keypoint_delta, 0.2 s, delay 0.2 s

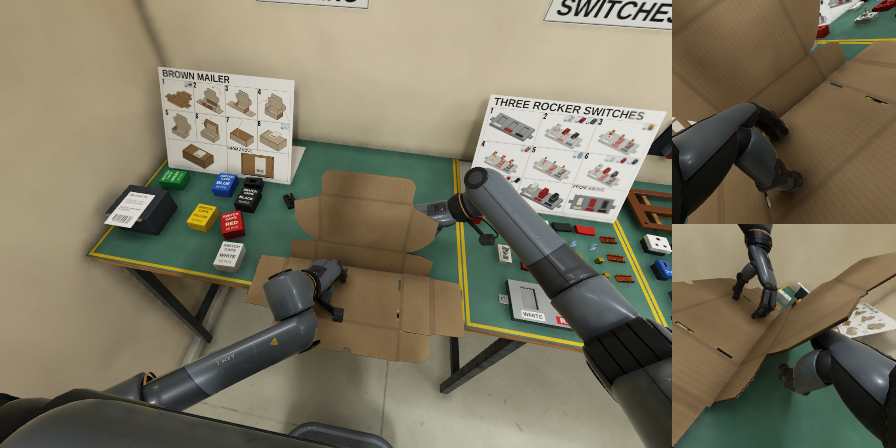R 189 633 440, -16 99 2, -97 -16 16, 77, tips 21 57 116, 34 147 91, 6 153 102, -22 144 97. L -7 676 324, 13 99 -1, -35 4 -94, 61, tips 17 -10 124, 27 -87 125, 6 -87 123, -16 -86 121. Base. Head 10 52. Camera 1515, 0 79 62, 100 0 0

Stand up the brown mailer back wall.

R471494481532492501520513490t500500500i500503495m500500501r500500500 L497516500498498490501501499t500503500i500500500m500500501r500498500
